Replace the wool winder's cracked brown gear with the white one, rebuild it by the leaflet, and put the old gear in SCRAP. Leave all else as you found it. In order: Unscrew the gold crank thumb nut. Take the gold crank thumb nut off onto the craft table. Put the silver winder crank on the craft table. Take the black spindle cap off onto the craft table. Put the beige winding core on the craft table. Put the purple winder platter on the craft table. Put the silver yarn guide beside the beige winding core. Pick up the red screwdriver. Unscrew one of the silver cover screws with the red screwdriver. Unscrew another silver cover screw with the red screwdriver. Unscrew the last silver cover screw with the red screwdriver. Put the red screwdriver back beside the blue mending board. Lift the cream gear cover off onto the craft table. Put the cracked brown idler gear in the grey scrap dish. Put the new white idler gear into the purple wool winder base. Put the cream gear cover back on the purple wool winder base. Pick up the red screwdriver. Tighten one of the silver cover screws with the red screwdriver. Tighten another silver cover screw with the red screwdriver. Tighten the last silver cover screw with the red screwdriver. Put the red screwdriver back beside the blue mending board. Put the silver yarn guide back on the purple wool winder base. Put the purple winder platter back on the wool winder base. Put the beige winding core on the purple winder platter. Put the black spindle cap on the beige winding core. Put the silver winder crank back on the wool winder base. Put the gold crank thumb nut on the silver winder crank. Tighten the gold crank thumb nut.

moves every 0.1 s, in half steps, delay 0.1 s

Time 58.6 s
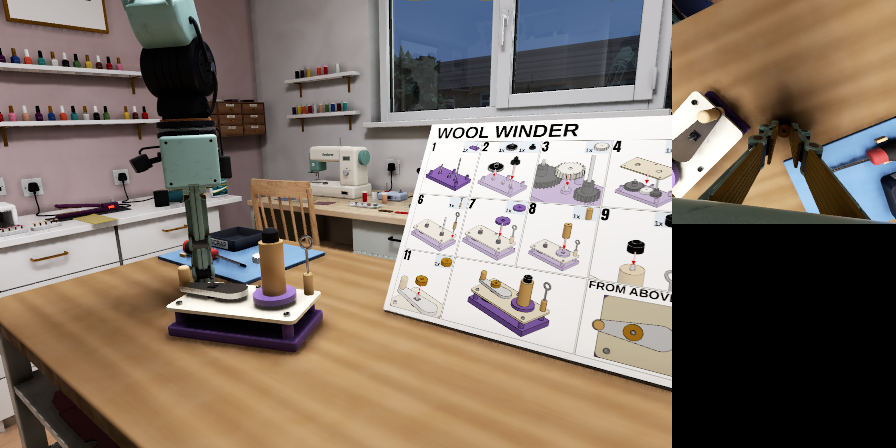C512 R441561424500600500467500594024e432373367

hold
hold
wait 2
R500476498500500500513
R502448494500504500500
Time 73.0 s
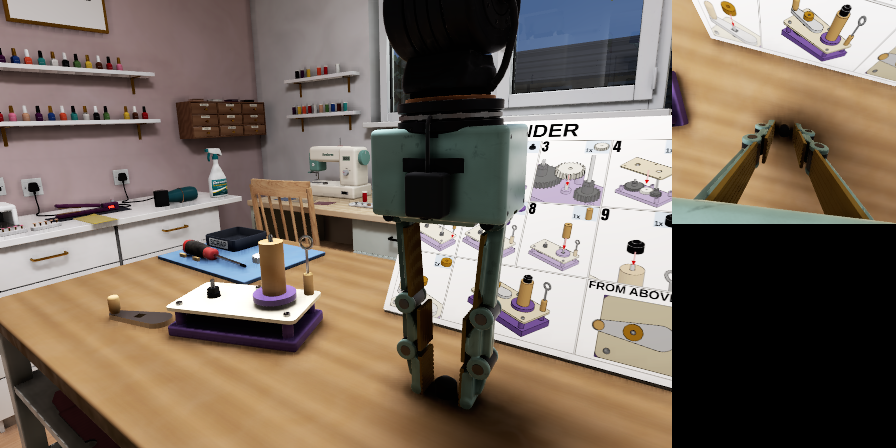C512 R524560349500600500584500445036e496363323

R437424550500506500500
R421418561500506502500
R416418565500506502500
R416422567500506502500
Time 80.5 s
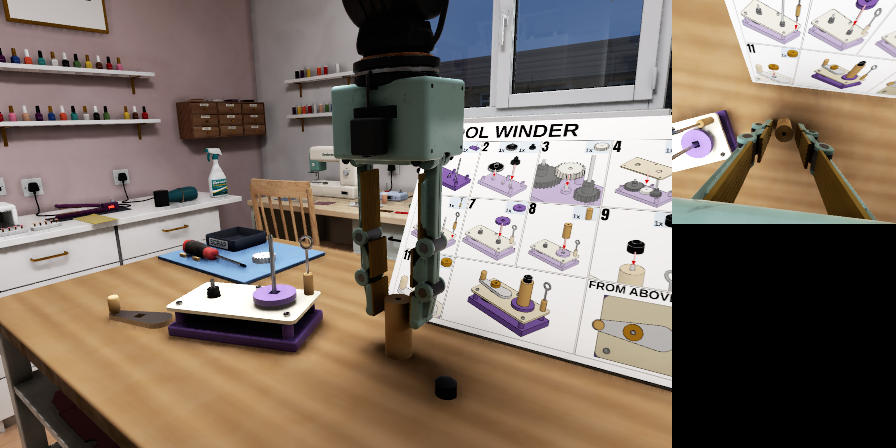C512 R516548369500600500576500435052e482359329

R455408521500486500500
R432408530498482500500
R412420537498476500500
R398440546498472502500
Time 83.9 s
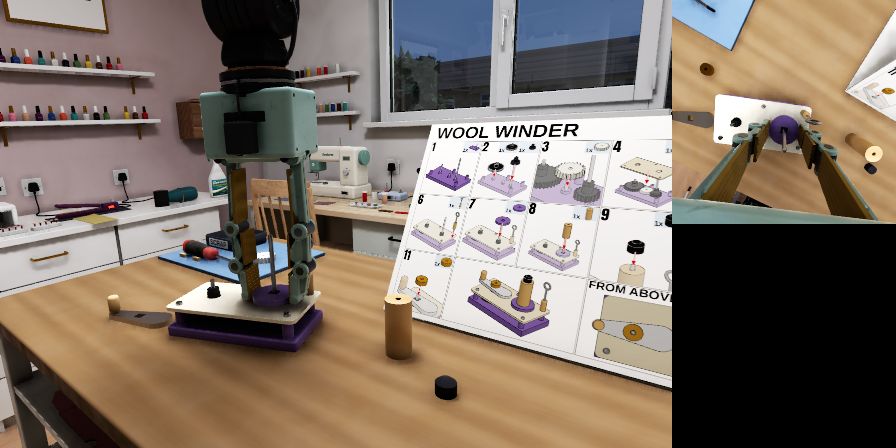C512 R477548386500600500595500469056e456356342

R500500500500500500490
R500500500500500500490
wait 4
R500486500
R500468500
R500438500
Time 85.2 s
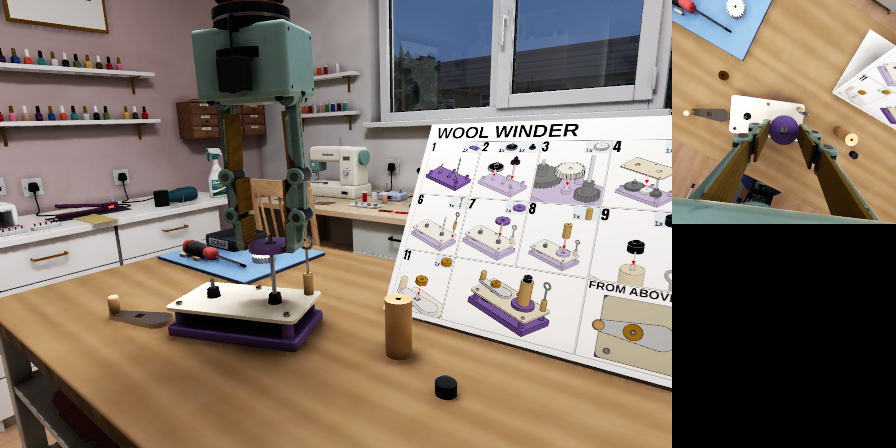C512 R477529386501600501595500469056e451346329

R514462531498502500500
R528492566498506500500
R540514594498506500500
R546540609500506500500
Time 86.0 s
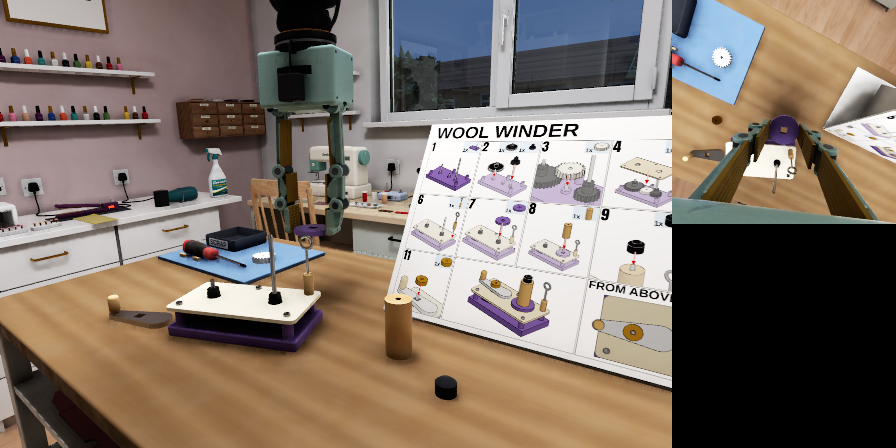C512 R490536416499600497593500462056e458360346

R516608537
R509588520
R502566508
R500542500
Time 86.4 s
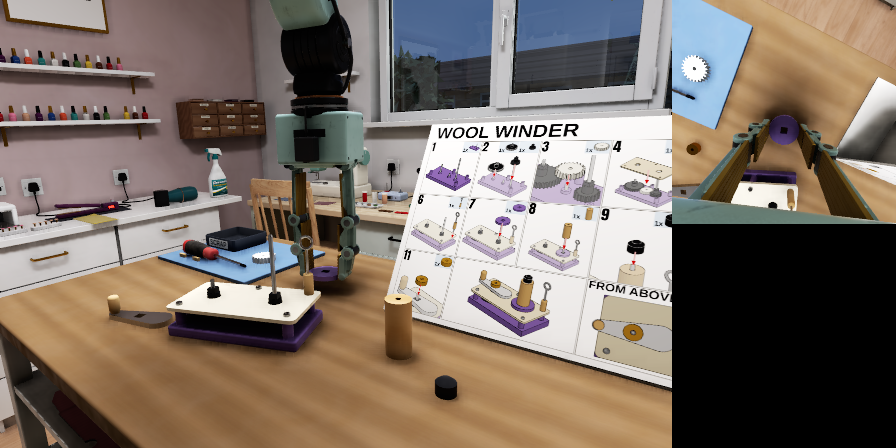C512 R493556423499600498592500461056e464376360

R500526498
hold
R500502500
hold
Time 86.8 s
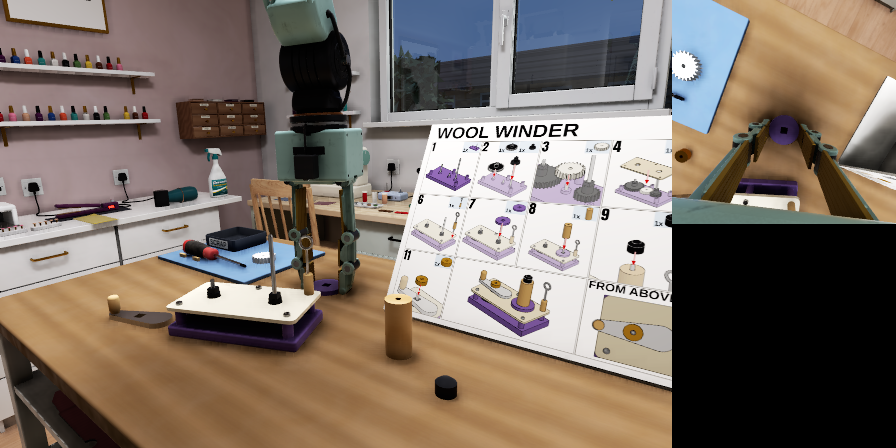C512 R493560423500600500592500461056e465379362

hold
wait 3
R500500500502502500516
hold
R500500500500500500500
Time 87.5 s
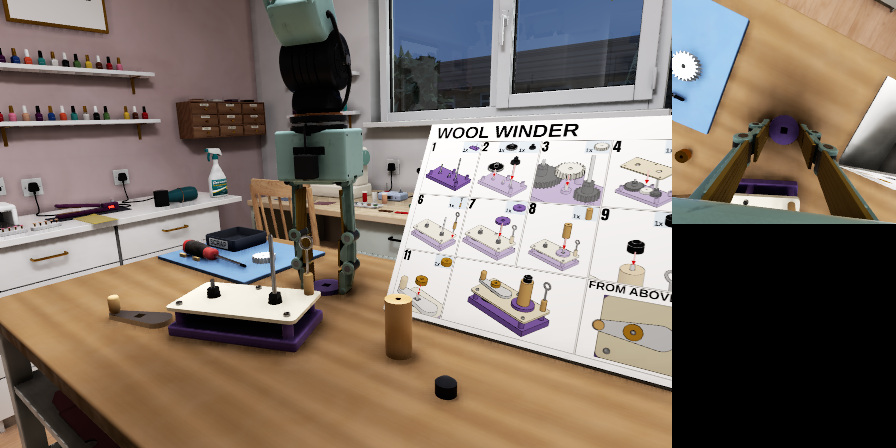C512 R493561423500600500592500461056e465379362

hold
hold
hold
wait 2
R500478498500502500500
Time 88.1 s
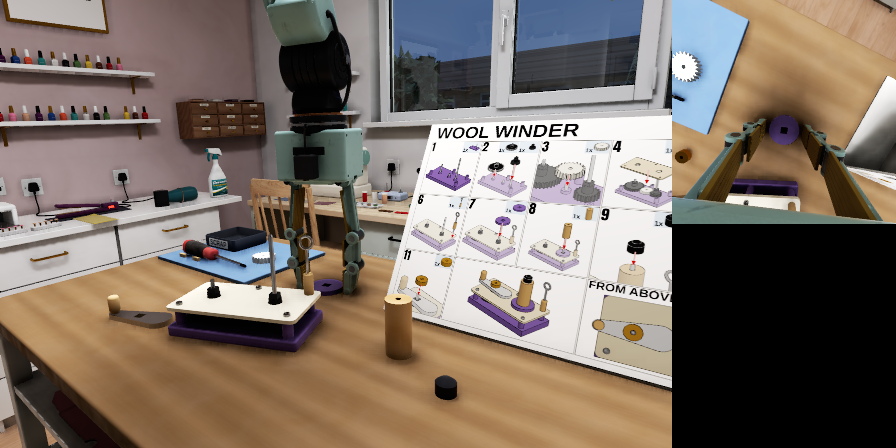C512 R493561423500600500592500461072e465379362

R500450494500508500460
R497414480500526500460
R494396466500546500460
R491392452498564500464
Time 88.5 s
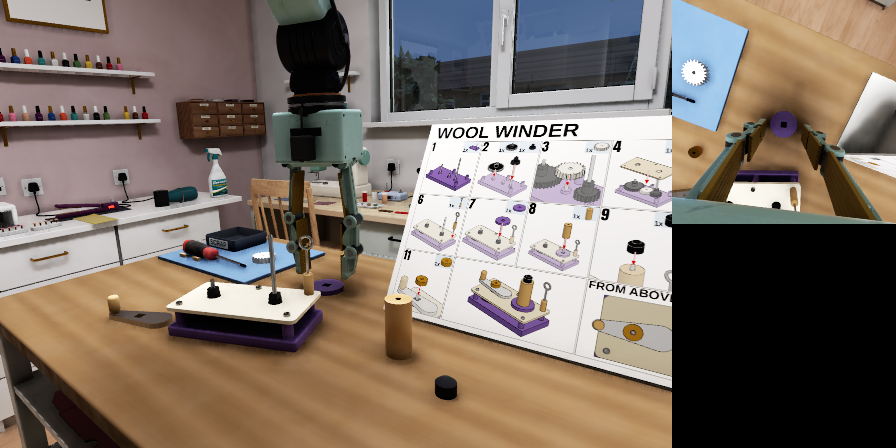C512 R492551422500600500588500453066e463372357

R491402442498576502500
R491420440498582502500
R492434438496584502500
R490450438496584502500
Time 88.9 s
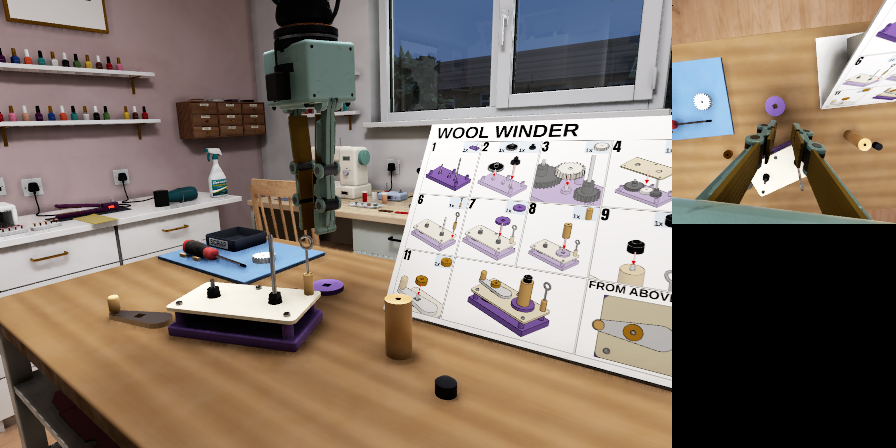C512 R490530411501600502553501415030e457356340

R492462438496584502500
R490478438496582502500
R491498444496576502500
R494518462496552502500
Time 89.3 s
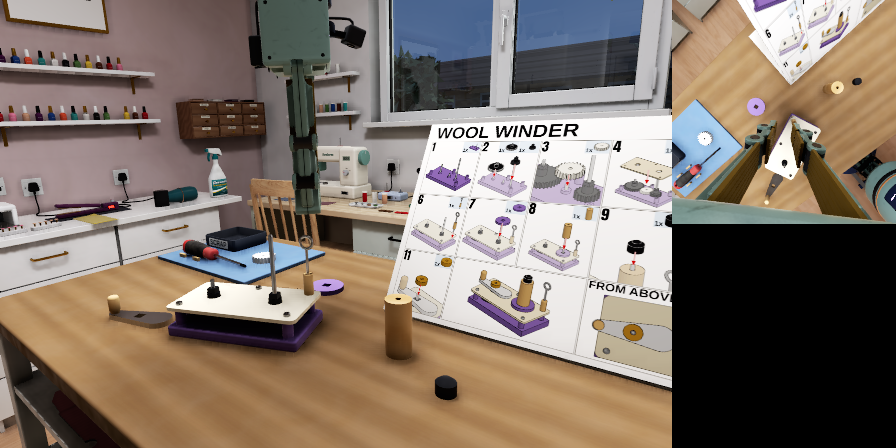C512 R488522398501600502495502400030e454347328

R497526480496528500500
R500522494496510500500
hold
hold
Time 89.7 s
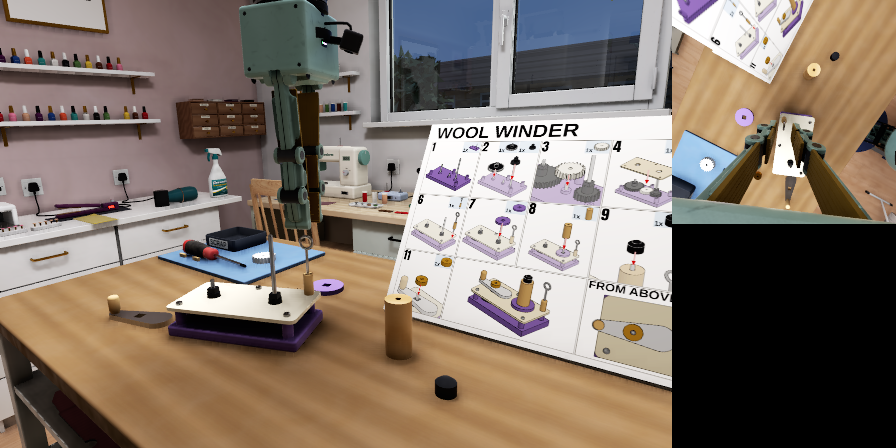C512 R488526392500600500468500405030e455347329

R500500500500500500500
hold
hold
hold
R500522500
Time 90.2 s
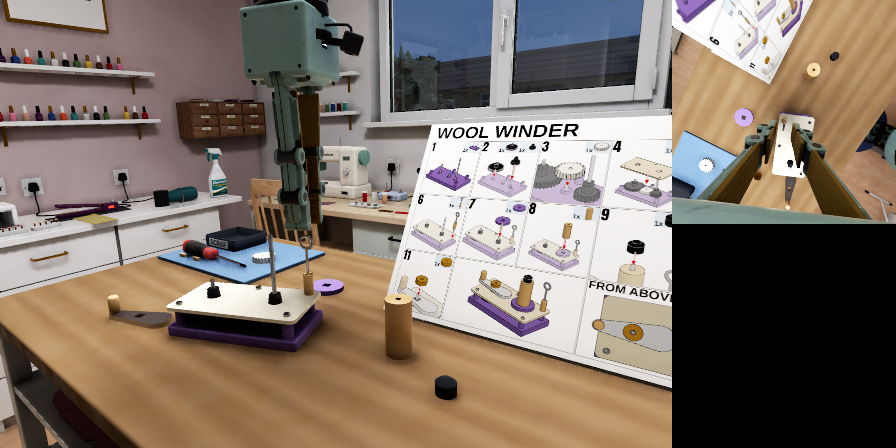C512 R488526392500600500468500405030e455347329

R500548500
R502574502
R500582498
R500578498
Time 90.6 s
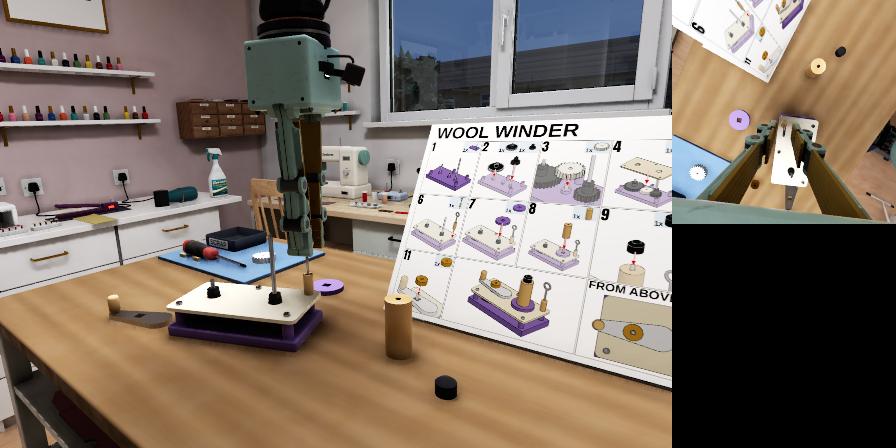C512 R488537392500600499469499405030e458352335

R500564500
R500540500
R500522500
R500508498
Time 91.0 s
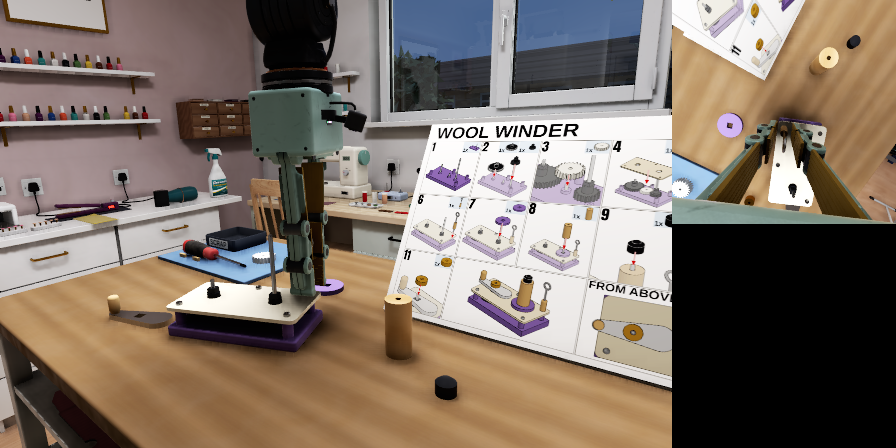C512 R488549392500600499469499405030e463360343

R500502500
hold
hold
R500500500500500500482
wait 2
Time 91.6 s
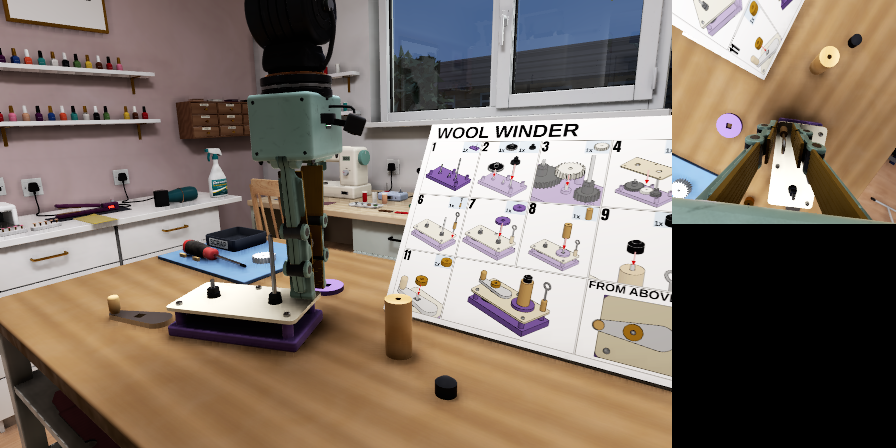C512 R488550392500600500469500405030e463360344

hold
hold
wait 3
R500486500
R500470500
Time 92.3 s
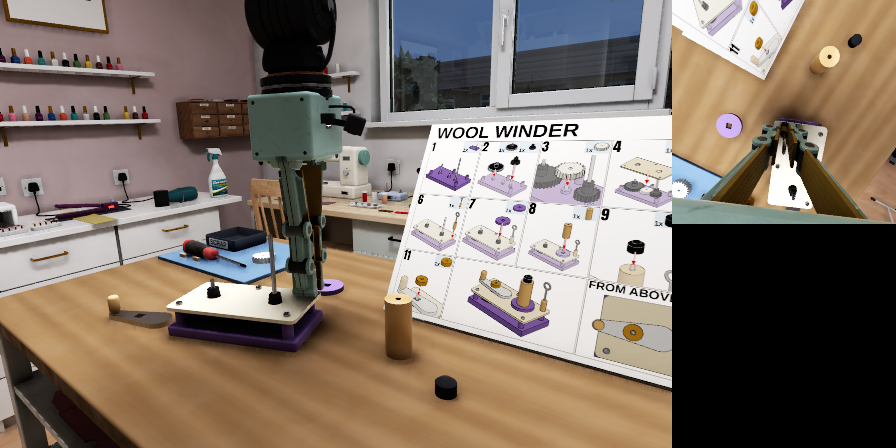C512 R488550392500600500469500405013e463360344

R500452500
R506446496
R525452479500494500500
R550464457500486502500
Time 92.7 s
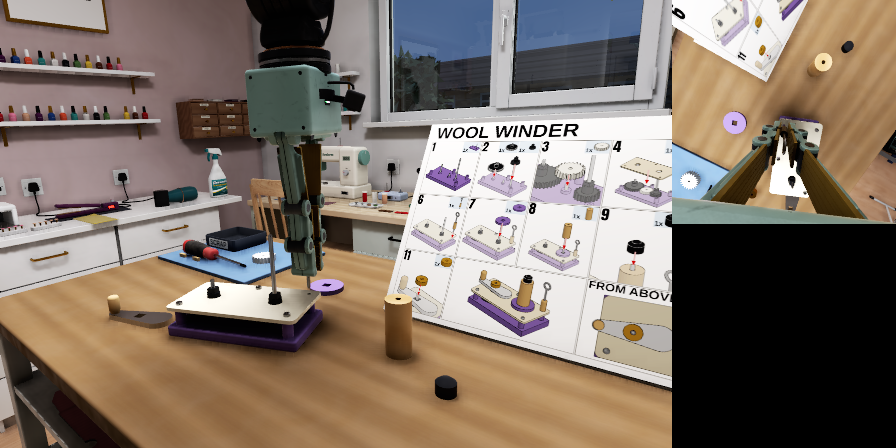C512 R488541392500600500469500405013e460355338

R577476437500478502500
R592482423498476500500
R590490423498476500500
R578496433498478498500
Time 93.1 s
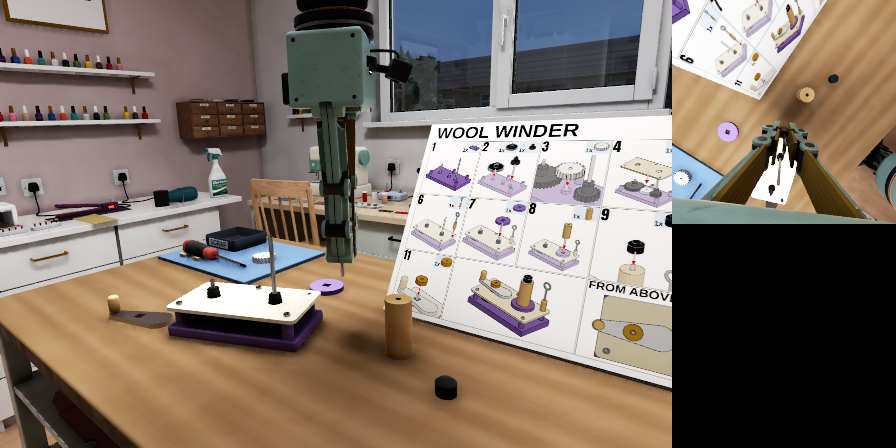C512 R502535380499600501482501402013e467351327

R557506453498484498500
R534510470496490496500
R517510487496496496500
hold
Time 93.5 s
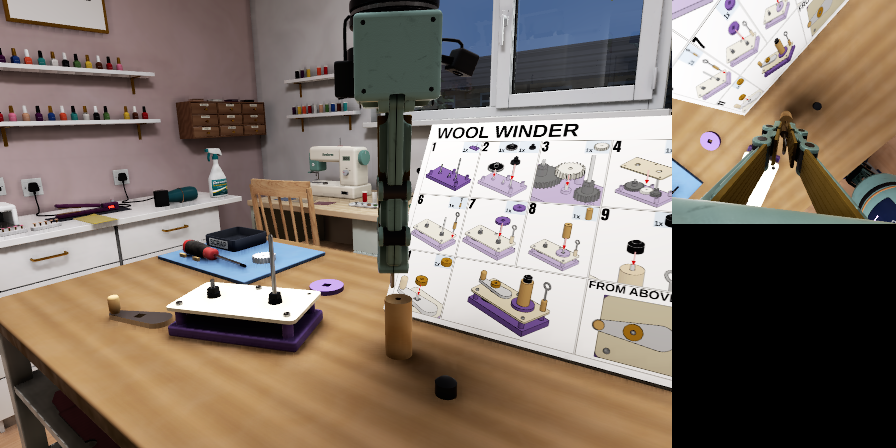C512 R515535369499600501494501400013e476350320

hold
hold
hold
hold
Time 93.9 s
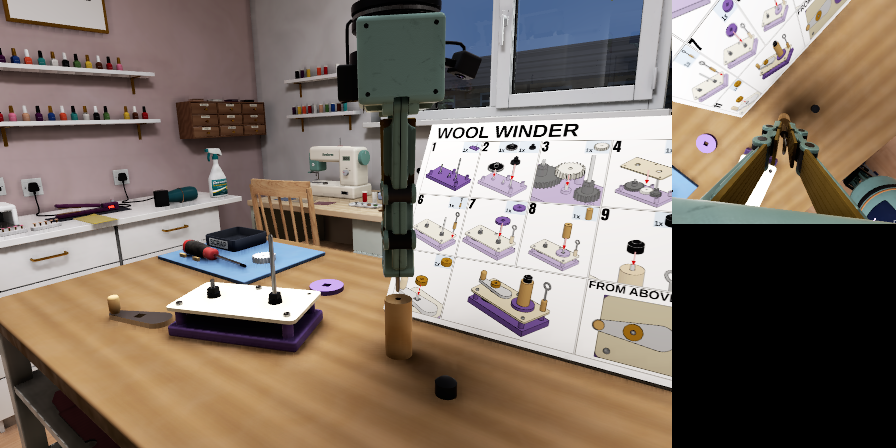C512 R516536369500600500495500400013e476351321

hold
R500506500500502500500
R500514498
R500516500
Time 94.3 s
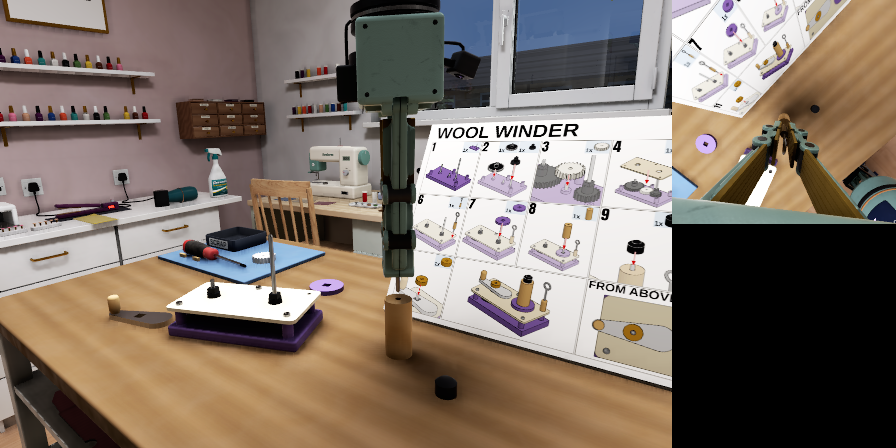C512 R516536369500600500494500400013e476351321

R502512500
hold
R500502500
hold
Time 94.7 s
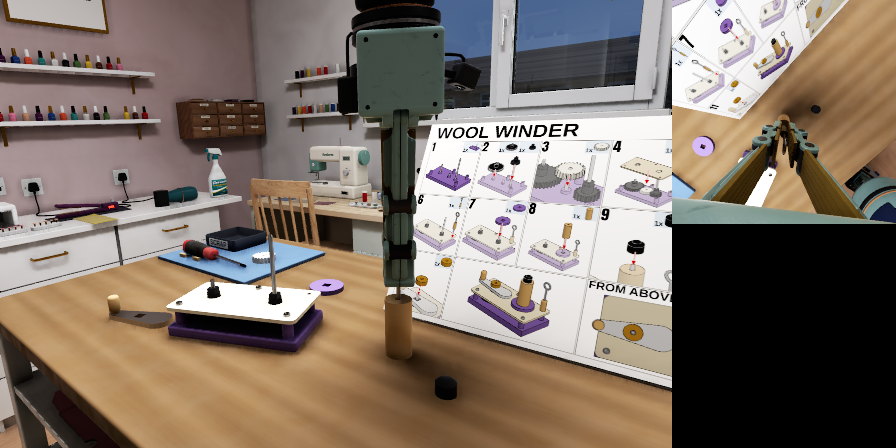C512 R516539369500600500494500400013e477352323

hold
R500512500
R500522500
R500524500
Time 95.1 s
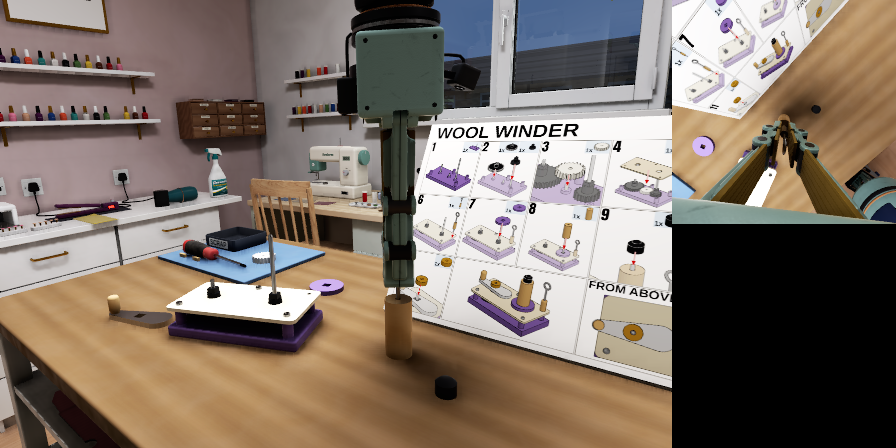C512 R516539369500600500494500400013e477353323

R500514500
R500506500
hold
hold
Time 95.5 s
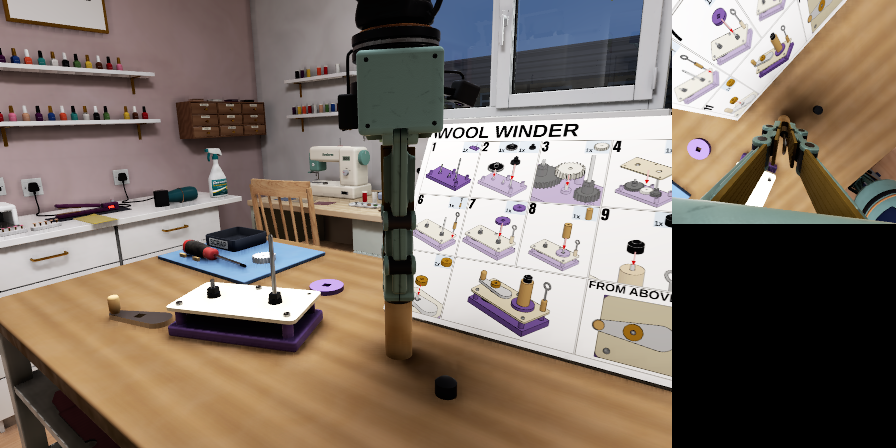C512 R516543369500600500494500400013e479355325

R500500500500500500516
hold
hold
hold
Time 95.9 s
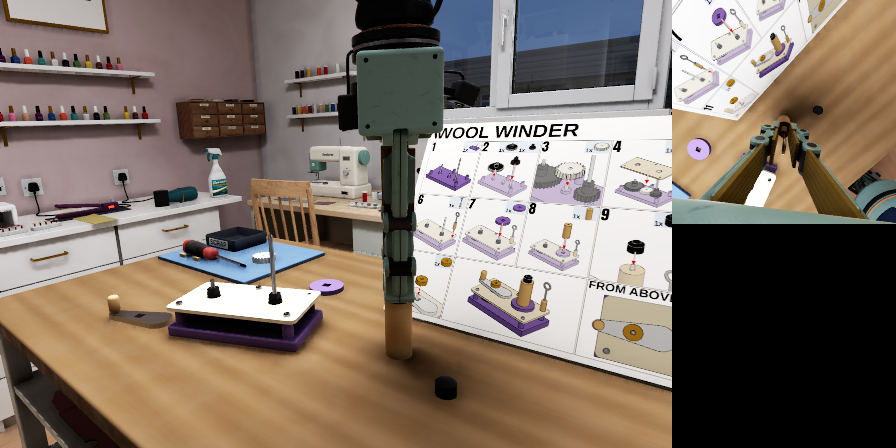C512 R516543369500600500494500400025e479355325

hold
hold
R500478500500500500519
R498450500
R494416504500496498500
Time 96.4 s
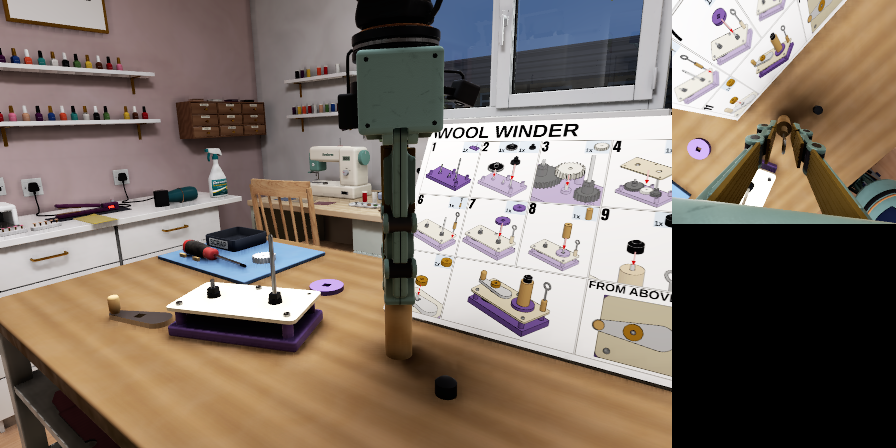C512 R516542369500600500494500400030e478354324

R487400515498490498500
R466404540494474494500
R445424561488458493500
R431460580483448491500
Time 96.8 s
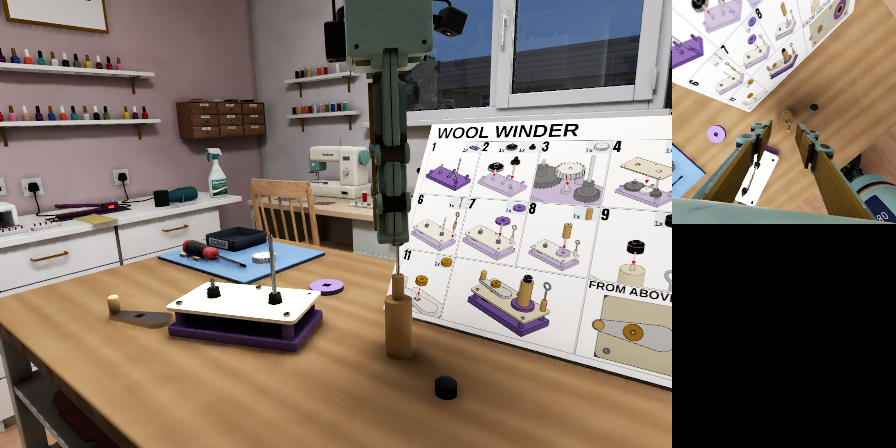C512 R512522372503600499503499400049e466344316

R425486587481442491500
R419506593481440491500
R415516595479438491500
R415522595478436493500
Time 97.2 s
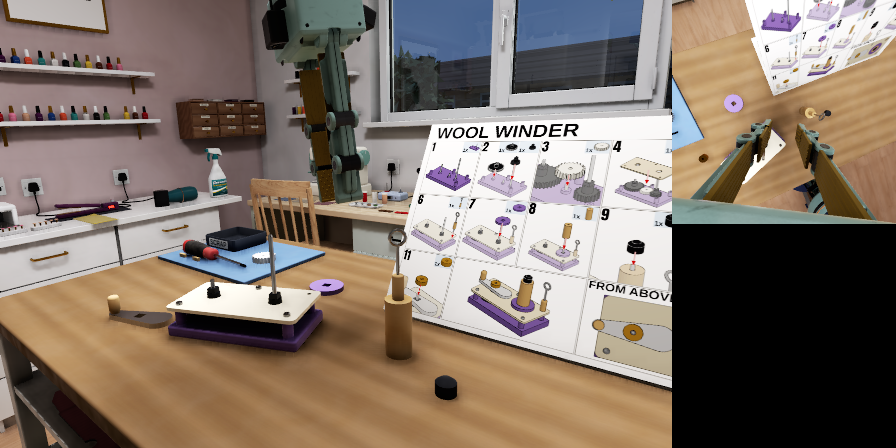C512 R497517390512599490541486410048e453346328

R415526595478438495500
R417530593476440497500
R417532593476440497500
R417534593474440500500
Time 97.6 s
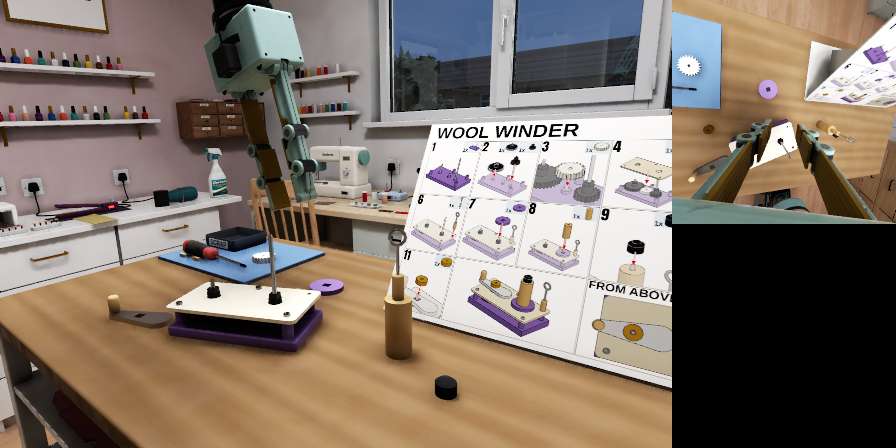C512 R479522410523595480575469441049e439356347

R417534593472442502500
R419536593470444502500
R419538593468444502500
R417536591468444504500
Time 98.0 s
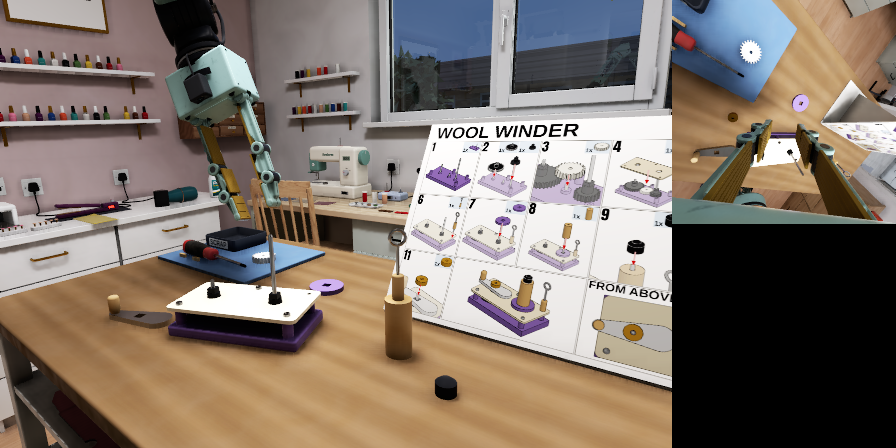C512 R462529429533590471591462485049e426373367

R419538591466446506500
R421538591466448506500
R423540591464448506500
R427538584466452506500
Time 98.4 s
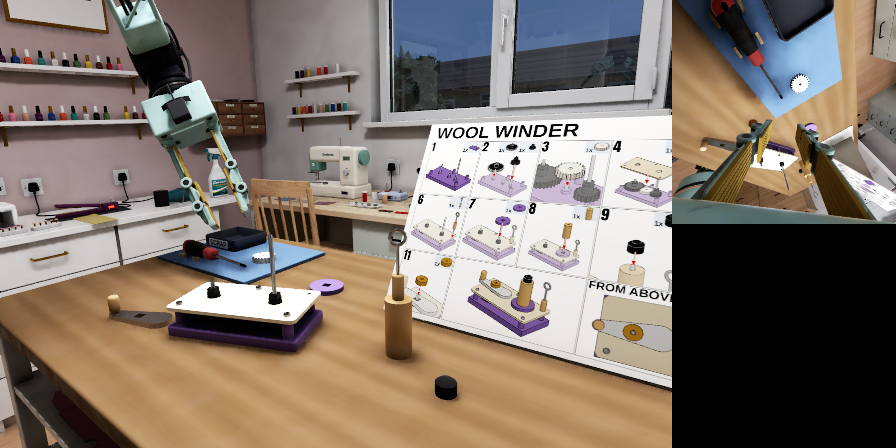C512 R445536449542583463590468531048e411395385

R430536578466456508500
R438534572468460508500
R442532567470464506500
R451528557474470504500
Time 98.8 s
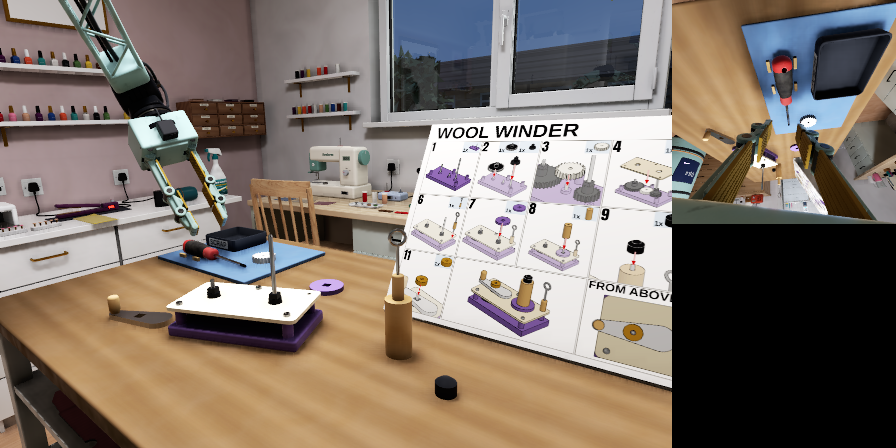C512 R430542466549576458576487564048e398422398

R464522542482478503500
R481514525488486503500
R495506510
hold
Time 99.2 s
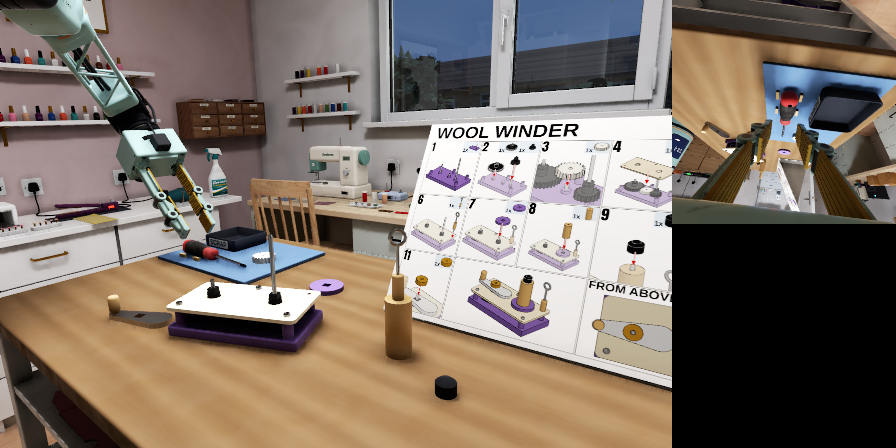C512 R421546475554571455564500577048e391444404

hold
hold
hold
hold
